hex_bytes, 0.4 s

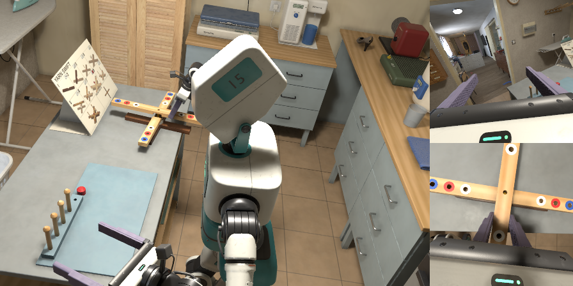R -60 1063 1570, -34 94 7, 19 0 98, 39. L -191 745 550, -90 7 44, 44 10 89, 128. Base. Camera 1151, 8 61 79, 99 -13 0

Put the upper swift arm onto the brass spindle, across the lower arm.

7DE7FC863800800800C52800800800800800800000800800800
